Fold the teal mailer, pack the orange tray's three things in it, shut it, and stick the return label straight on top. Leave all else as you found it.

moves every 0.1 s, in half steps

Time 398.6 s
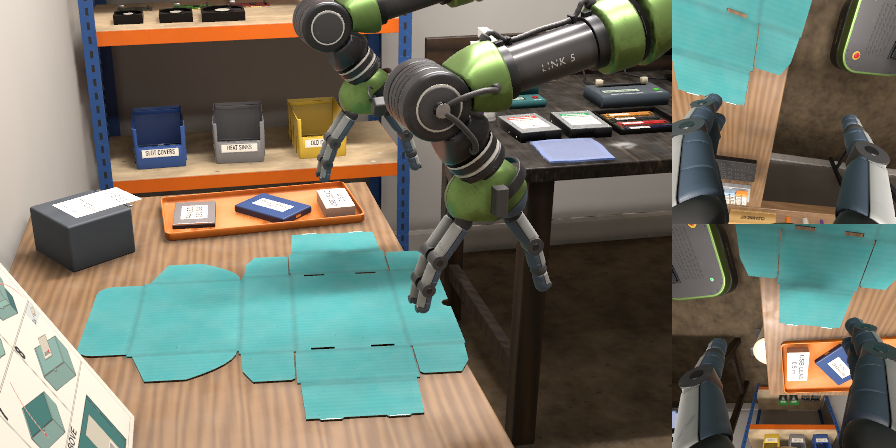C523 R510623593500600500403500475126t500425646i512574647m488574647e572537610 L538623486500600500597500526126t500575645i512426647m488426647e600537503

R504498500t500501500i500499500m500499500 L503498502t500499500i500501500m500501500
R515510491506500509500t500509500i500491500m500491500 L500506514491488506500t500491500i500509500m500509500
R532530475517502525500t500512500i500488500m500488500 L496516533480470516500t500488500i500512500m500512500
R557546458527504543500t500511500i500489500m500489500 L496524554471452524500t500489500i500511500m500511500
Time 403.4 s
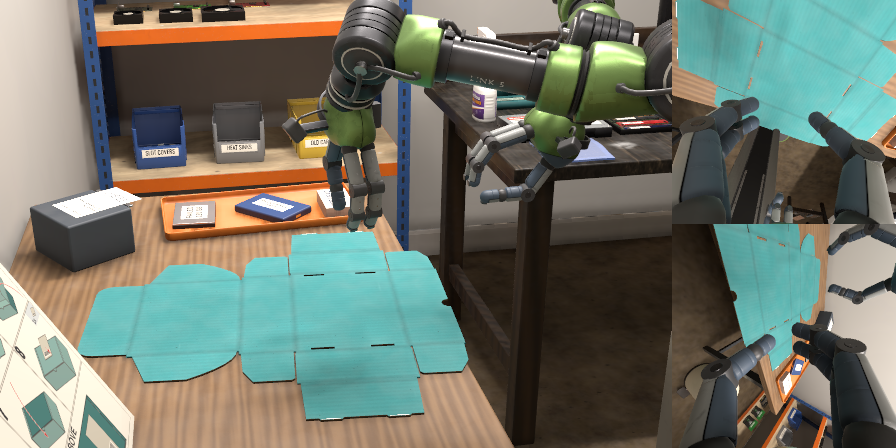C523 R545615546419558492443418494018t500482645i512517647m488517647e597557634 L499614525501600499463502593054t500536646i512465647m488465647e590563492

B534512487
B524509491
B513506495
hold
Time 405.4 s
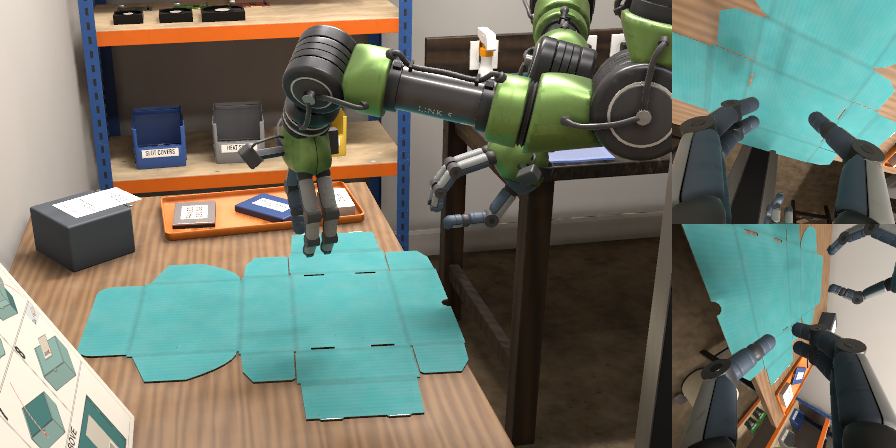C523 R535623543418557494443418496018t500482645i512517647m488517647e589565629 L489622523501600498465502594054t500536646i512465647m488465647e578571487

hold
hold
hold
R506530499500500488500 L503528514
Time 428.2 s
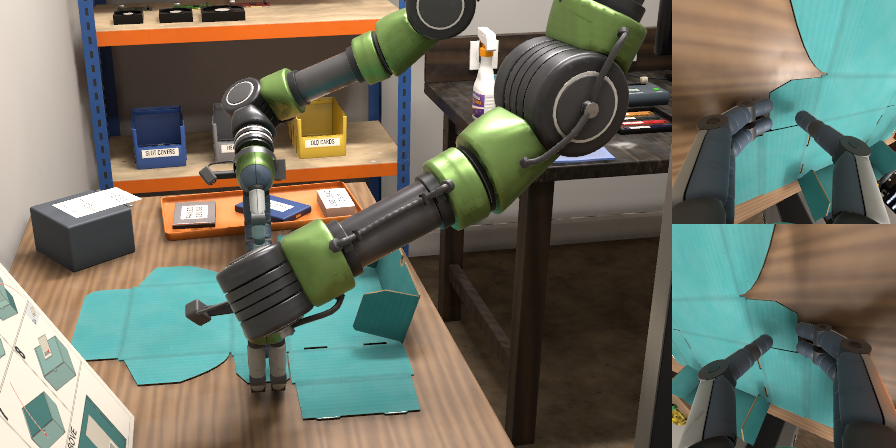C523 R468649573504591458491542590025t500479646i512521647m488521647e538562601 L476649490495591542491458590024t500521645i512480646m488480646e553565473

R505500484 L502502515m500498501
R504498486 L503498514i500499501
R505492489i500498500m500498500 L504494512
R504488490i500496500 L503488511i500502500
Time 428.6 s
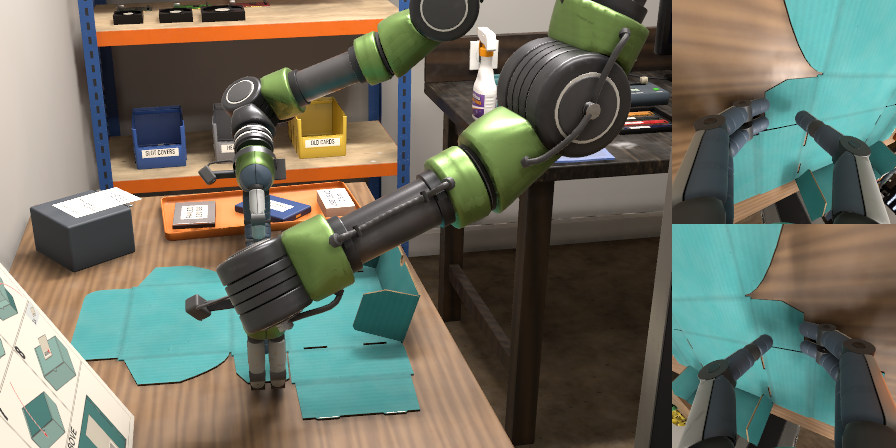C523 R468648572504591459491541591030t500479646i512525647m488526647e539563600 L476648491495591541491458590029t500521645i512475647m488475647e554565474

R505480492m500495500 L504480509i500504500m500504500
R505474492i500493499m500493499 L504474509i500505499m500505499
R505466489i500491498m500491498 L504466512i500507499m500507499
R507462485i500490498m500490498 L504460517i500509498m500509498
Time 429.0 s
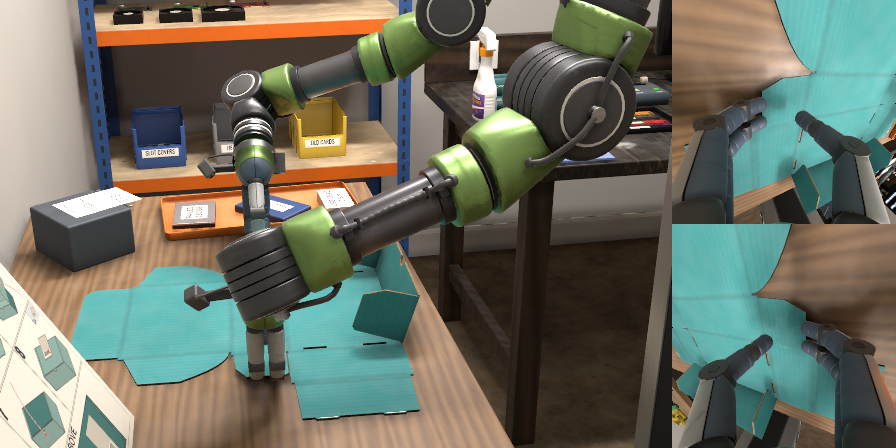C523 R468645571504591459491541591031t500479646i512527648m488527648e542564600 L476645492496591541490458590031t500521645i512473648m488474648e557566475

R507458478i500489497m500489497 L502458523i500510498m500510498
R506456471i500488497m500488497 L500456531i500511497m500511497
R508458460i500488497m500488497 L499458542i500512497m500512497
R509462449i500488497m500488497 L499462551i500513496m500513496
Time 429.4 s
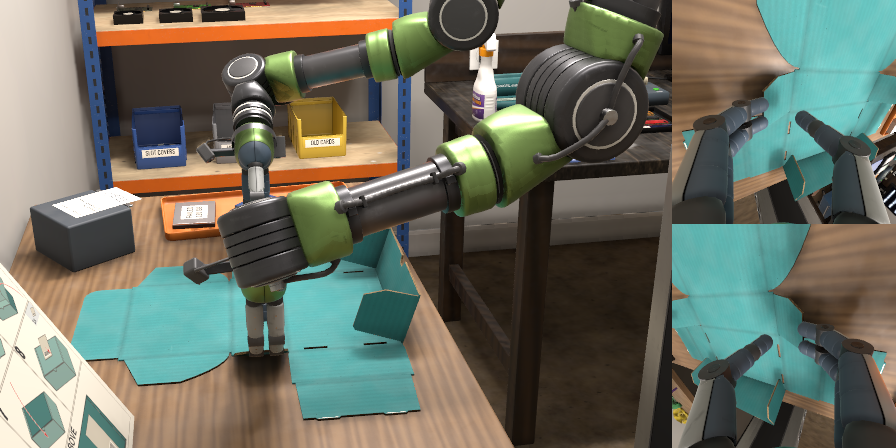C523 R468637568504591459491541591026t500479646i512522647m488522647e546566598 L476637494495591541490459591028t500521645i512476647m488476647e560567476

R510472440494500498500m500490498 L497470562507500500500i500512497m500512497
R510482435489500498500 L496482566512500500500
R511492434483500497500i500499500m500499501 L497492569518500502500
R510500435478500498500i500503502m500503502 L496502566522500502500i500498502m500498502
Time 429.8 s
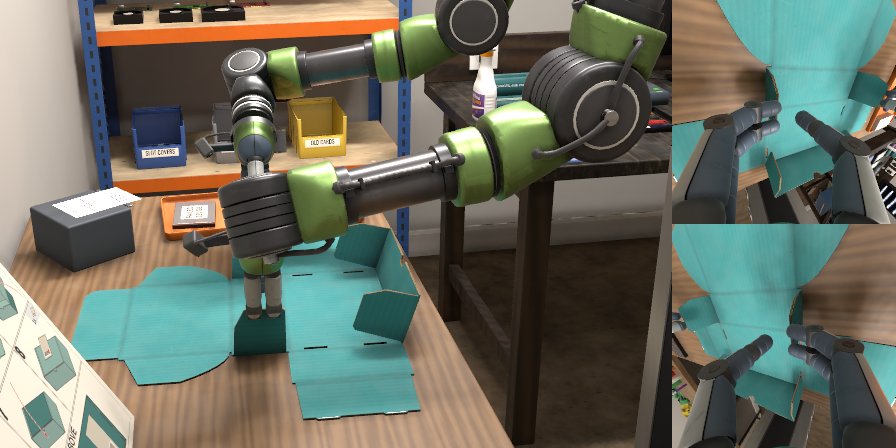C523 R469633559505590456491544589015t500479646i512511644m488511644e548567596 L475633504495589545490455589015t500521645i512489643m488489643e561568479

R510512440473500497500i500505502m500505503 L498512560524500503500i500495502m500495502
R508524446473500497500i500507503m500507503 L499524554525500502500i500493503m500493503
R508536453478500498500i500508503m500509503 L499536547522500502500i500491503m500491503
R507546462482500498500i500510503m500510503 L500546538518500502500i500490503m500490503
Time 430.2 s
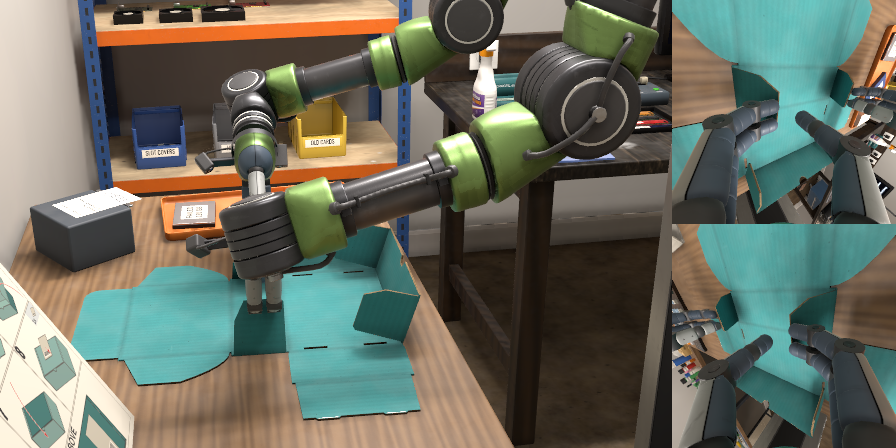C523 R471636550506583445492556583019t500479646i512516646m488515646e545566595 L474636513494583556491444582020t500521645i512484646m488484646e558567479

R504546472i500505501m500508502 L498544529512500503500i500493502m500495501
R503544481493500500500m500506501 L501544522i500494501
R503542488 L501540513i500496501
R504536493 L502536508
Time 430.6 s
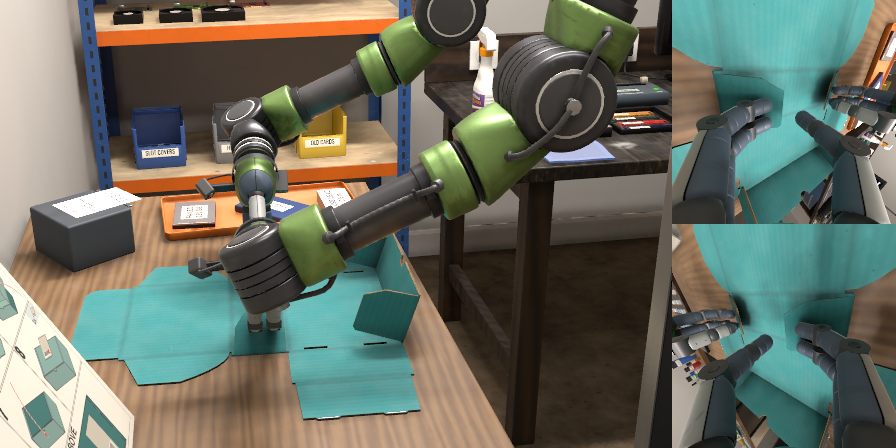C523 R471643546506580440492560580025t500479646i512521647m488522647e539563594 L474643517493580560492440579025t500521645i512478647m488480647e553565479

R505524496 L502526504500500500500
hold
R503506499
Rm500503501
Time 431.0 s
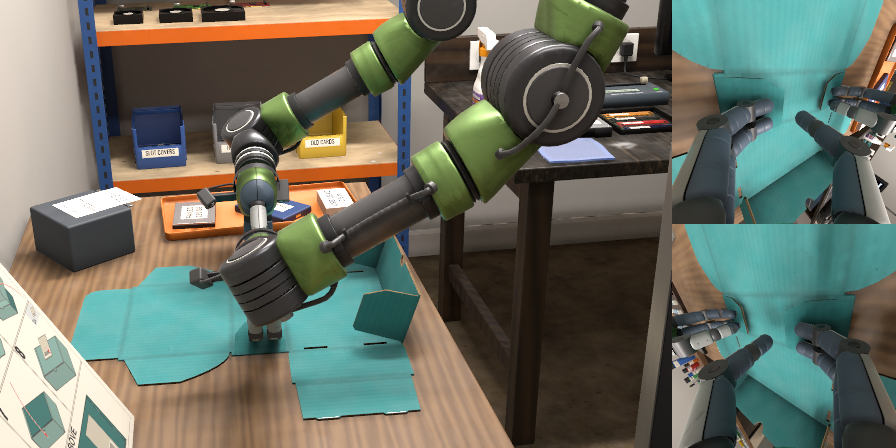C523 R471646546506580440492560579024t500479646i512520647m488520646e536561594 L474646517493580560492440579024t500521645i512480646m488481646e550564479

Rm500503501
hold
R502500497 L502502501m500498501
R498490499507500497500m500504502 L498490499496500495500i500495502m500497501
R493478503513500494500i500503501 L494478494488500490500
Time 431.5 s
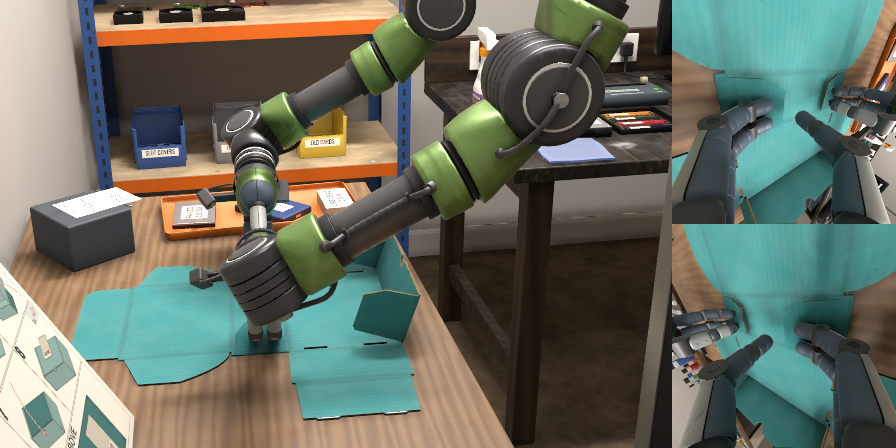C523 R471646546506580441492559580024t500479646i512520646m488520646e536561594 L474646517494580559492440580023t500521645i512480646m488481646e550564479

R489470510525500490500i500502500 L490470489477502483500m500497501
R488466516534498488500 L492466483468502480500m500499500
R487470520542498486500i500499500 L492470479462504478500m500501500
R486476522545496486500m500501500 L492476476460504477500i500499500
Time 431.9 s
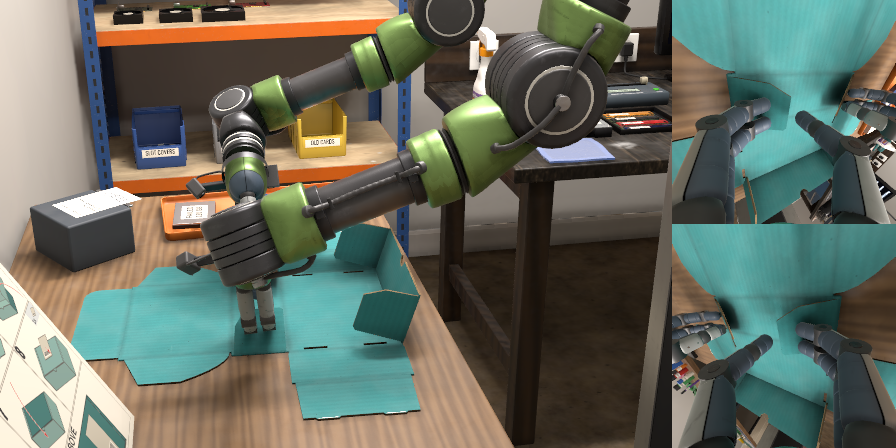C523 R469642548512588454494547588026t500479646i512521646m488523648e539563593 L472642514503588547487454588026t500521645i512477648m488479647e552565480

R483484523547496485500m500498499 L488484474459504474500i500501500
R481490523547494482500m500497499 L487490473458506473500
R482496522547492482500 L487496475458508473500
R484498521546490484500 L491500477459510474500i500502499
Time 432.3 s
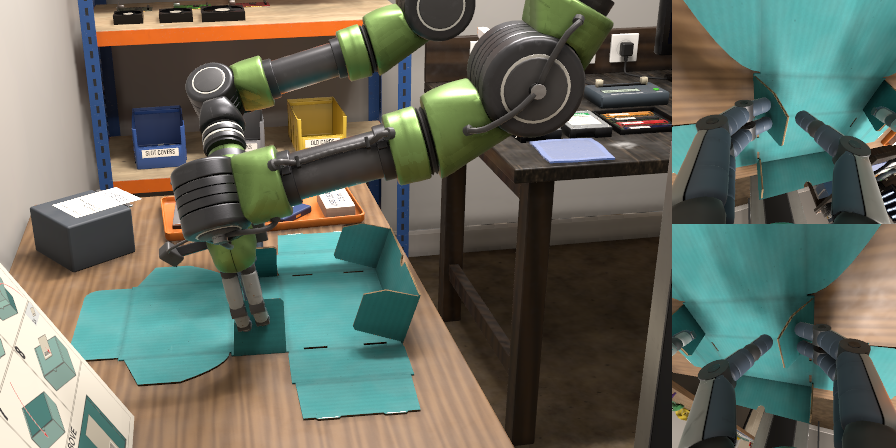C523 R466640552522595478495524597025t500479646i512520647m488521647e533559590 L470640510516595526485476596026t500521645i512477648m488480647e545562482

R489496529545490486500 L496496472461510476500i500502499
R495492535541490488500 L502492463464510478500
R498490529530494490500 L505490470475508484500
L506492480485504490500
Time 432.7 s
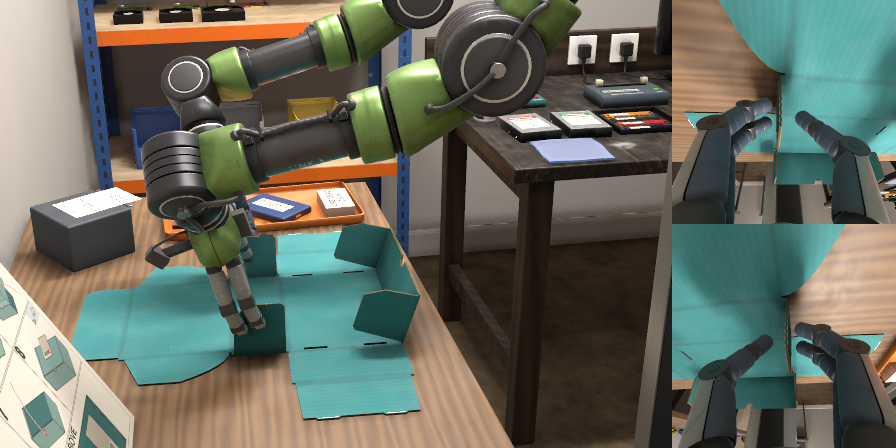C523 R465640557530595500491503600025t500479646i512520647m488521647e526554586 L470640504529595506489497599025t500521645i512479647m488480647e537557484

hold
R502496504
hold
L502498501
hold
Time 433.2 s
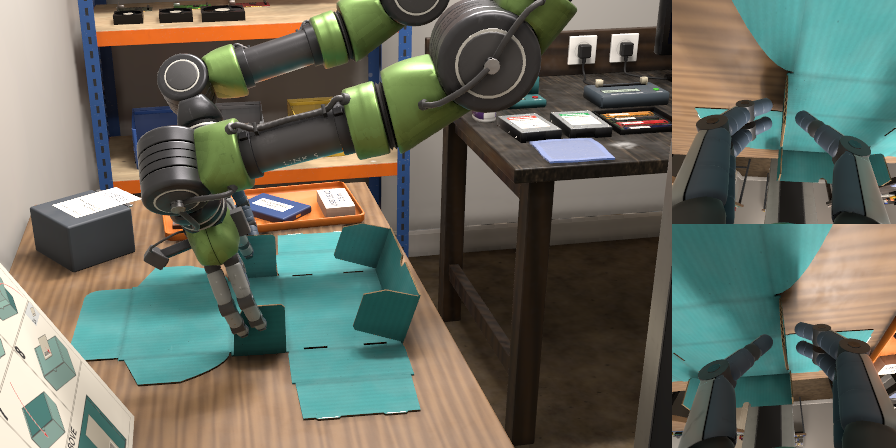C523 R465639558531595503490500600025t500479646i512520647m488521647e525554586 L470640503531595503489500599025t500521645i512479647m488480647e536556484

hold
R504498500
hold
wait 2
Rt500505500i500495500m500495500 Lt500496500i500505500m500505500
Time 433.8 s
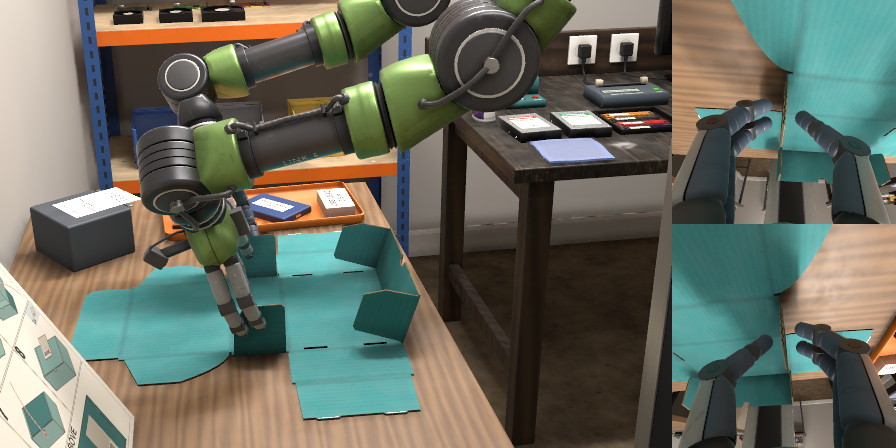C523 R465639558531595503490500600025t500479646i512520647m488521647e526554586 L470640503531595503489500599025t500521645i512479647m488480647e536556484

Ri500494500 Lm500506500
Rt500506500m500495500 Lt500496500i500505500
Rt500506500i500494500m500494500 Lt500496500i500506500m500506500
Rt500506500i500494500m500494500 Lt500496500i500505500m500506500
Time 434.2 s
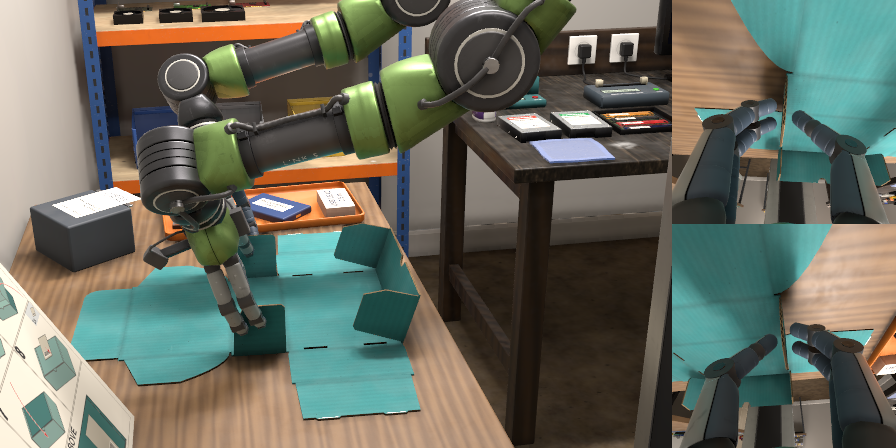C523 R465639558531595503490500600013t500485646i512514647m488515647e526554586 L470640503531595503489500599015t500517645i512484647m488485647e536556484

Rt500506500i500494500m500494500 Lt500496500i500506500m500506500
Rt500506500i500494500m500494500 Lt500496500i500506499m500506499
Rt500506500i500494500m500494500 Lt500496501i500506500m500506500
Ri500495500m500494500 Lt500496500i500505500m500505500
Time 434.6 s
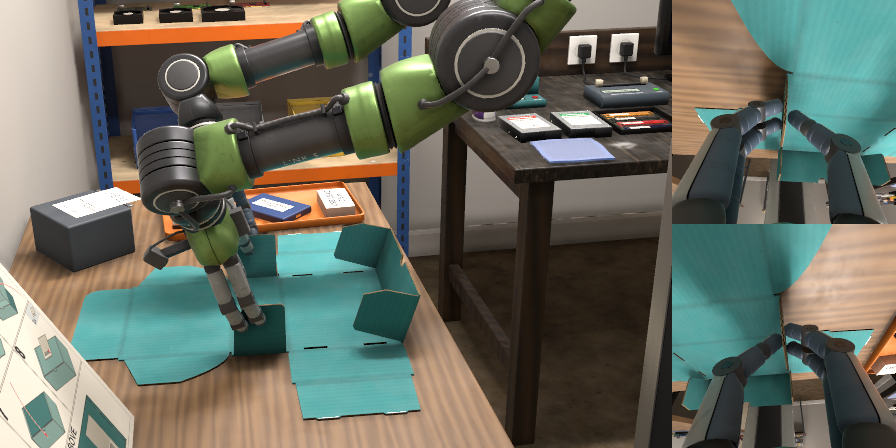C523 R465639558531595503490500600001t500491646i512508647m488509647e526554586 L470640503531595503489500599003t500512645i512491646m488492647e536556484

Rt500508496i500493497m500494497 Lt500495500i500505500m500504500
Rt500516491i500487493m500488493 Lt500498499i500501499m500502499
Rt500522486i500483490m500484490 Lt500491496i500506497m500508496
Lt500483491i500512494m500514493
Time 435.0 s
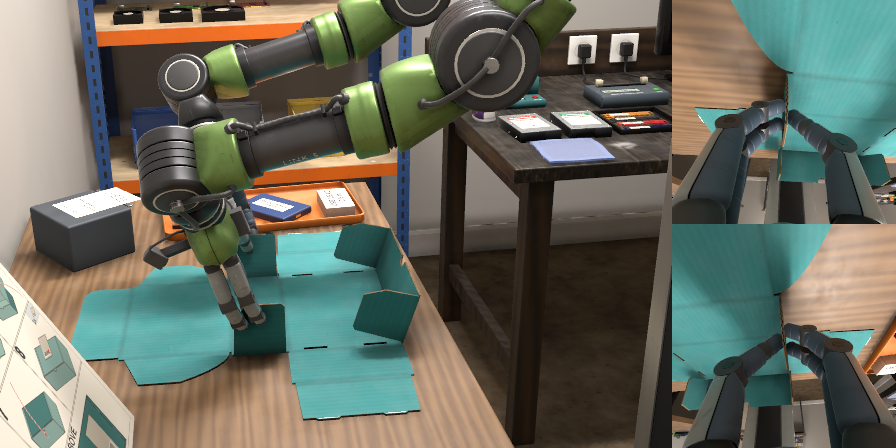C523 R465640558531595503490500600000t500493645i512507647m488508646e526554586 L470640503531595503490500599000t500510646i512493646m488494647e536556484

Rt500520488i500482491m500483492 Lt500478488i500516492m500518491
Rt500520489 Lt500480489
Li500516492
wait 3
R512494500499500513500 L509494501499500513500
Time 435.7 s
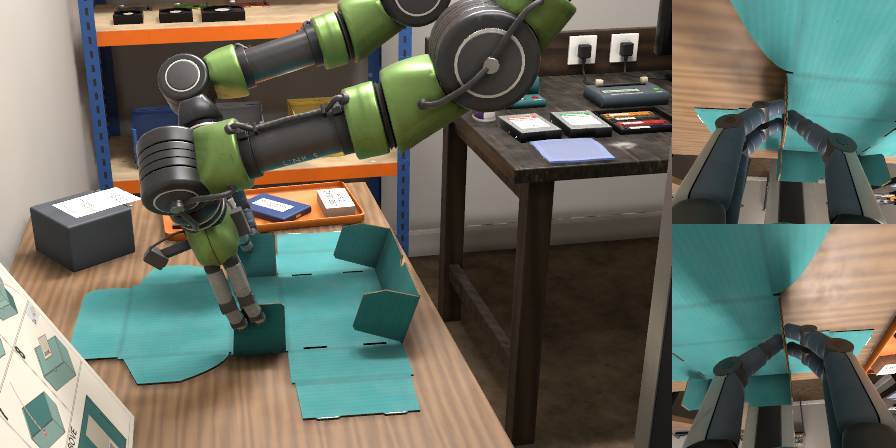C523 R465639558531595503490500600000t500493644i512507646m488508646e526554586 L470640503531595503490500599000t500509645i512494646m488495647e536556484

R519488503496500528500 L518490502496500528500
R531484503496500540500 L528486504495502542500
R537480505493500548500 L536482503495502549500
R540480504494500551500 L537482505494502551500
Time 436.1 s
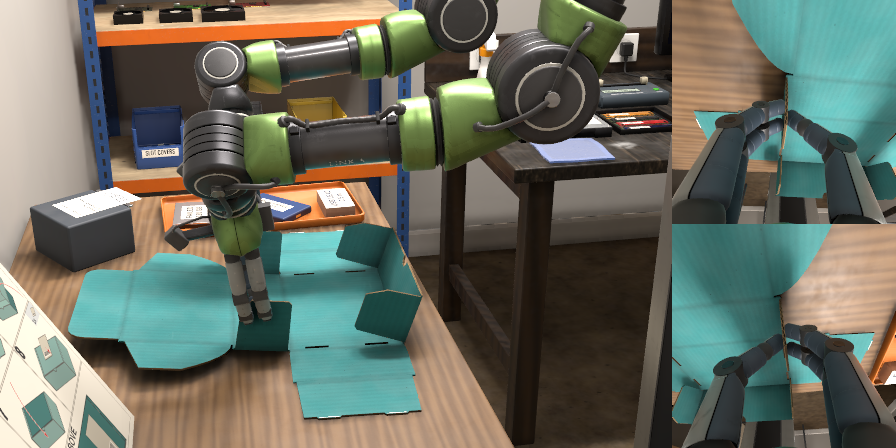C523 R468638559510599501490500600000t500494644i512507647m488508646e542564588 L473638504510599501490500600000t500509645i512494646m488495646e552565485

R540484504494500551500 L537486505496502552500
R538486503494502551500 L535488505496500552500
R538490503494502551500 L536492503496500552500
R538492503494502551500 L536494503496500552500
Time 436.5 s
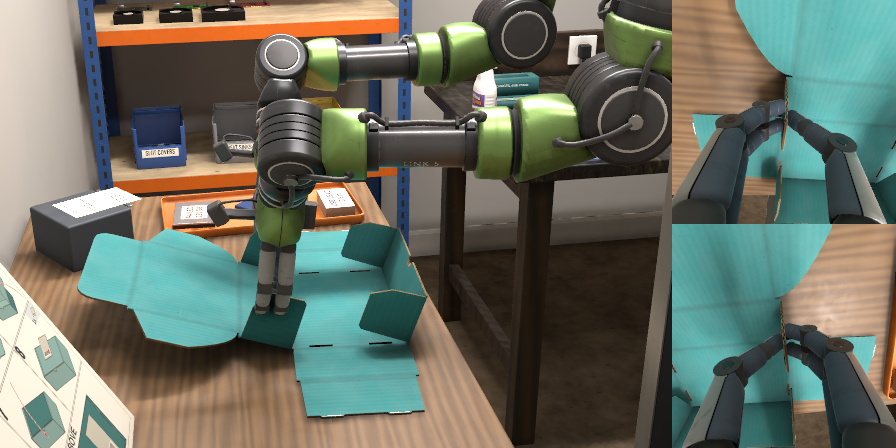C523 R473636559484599499491500600000t500493644i512508647m488508646e563571591 L478636504483599499491500600000t500509645i512494646m488495646e573571485

R541494502495500553500 L538498503496502552500
R541498502495500553500 L537500505495502553500
R539500501495500553500 L537504505495502553500
R539504501495502553500i500481490 L536508506495500553500
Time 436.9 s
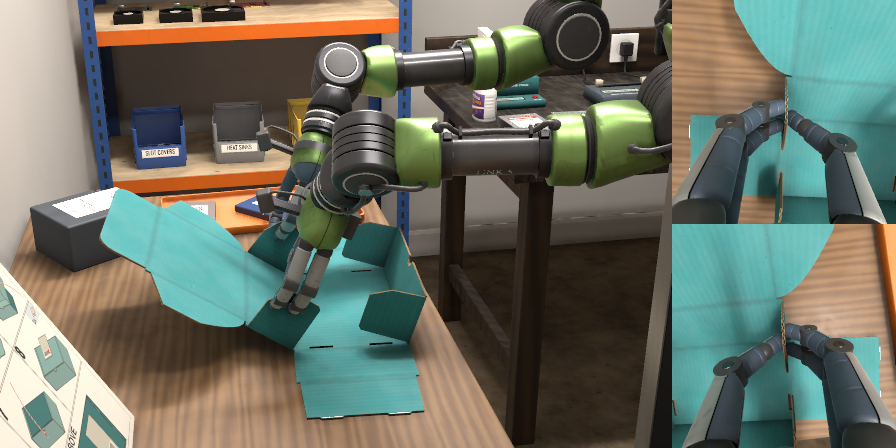C523 R479636560457590496491500600000t500493645i512508647m488507646e583573595 L483636505457590497492500600000t500509645i512494646m488495646e591573484

R538508500495502553500 L536510506495500553500
R539512498496502552500 L535514505495500553500
R539514498496500552500 L535520505496502552500
R538518500495500549500 L533524504495502549500
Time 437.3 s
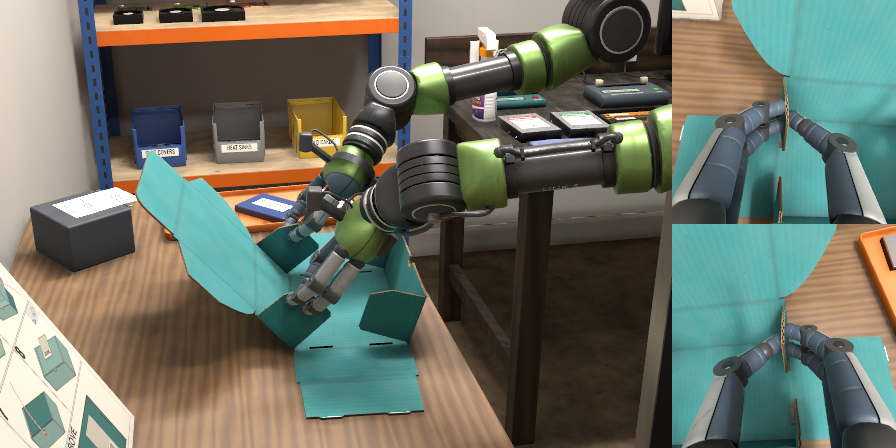C523 R484637559434575495492500600000t500493645i512508647m488507646e598571598 L488636506434575495493500600000t500509645i512494646m488495646e607571483

R538522500496500545500 L534530502496500545500
R535526501497502536500 L531534503497500536500
R533532500497502527500 L528538501497500527500
R530534498498500522500 L525542502498500522500
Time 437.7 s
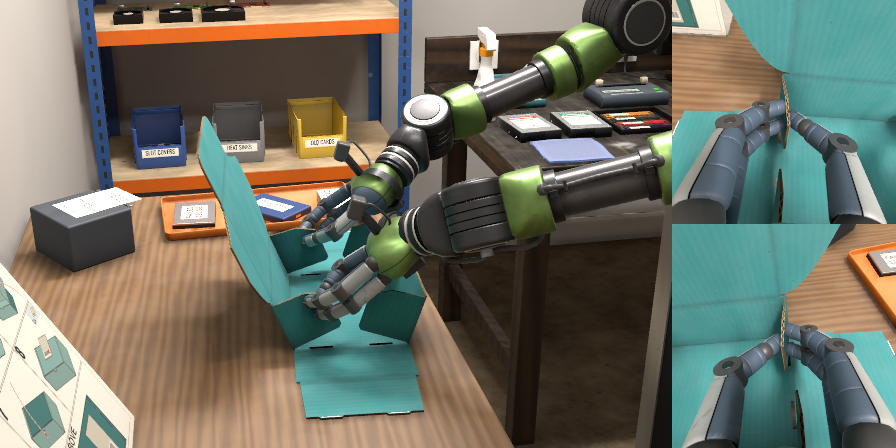C523 R489639559420560495493500600000t500493645i512507646m488507646e606569602 L493638507420560495493500600000t500509645i512495645m488496646e615569481

R525538497498500518500 L521546501498500518500
R517532499 L513540499
L504534498500500504500
R498516496500498500500 L495524497
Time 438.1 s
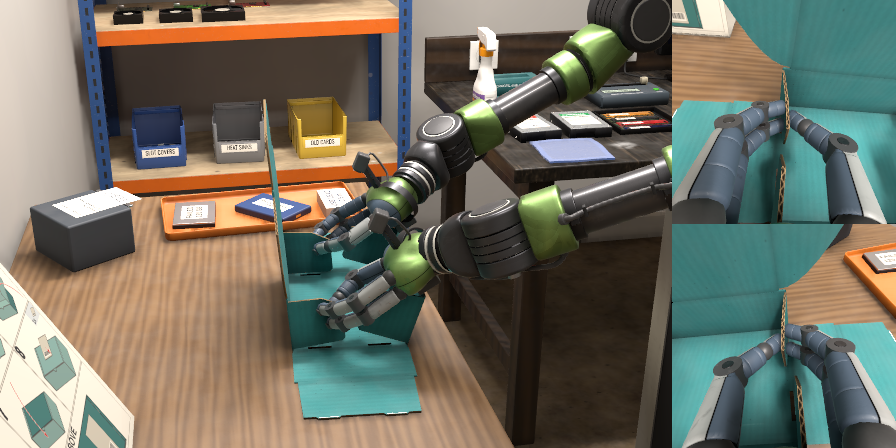C523 R492642560416554495494500600000t500493645i512507646m488507646e608568603 L496642507416554494493500600000t500509644i512494645m488495646e617569479

R495512497
L494516498499500497500
L496514500
hold
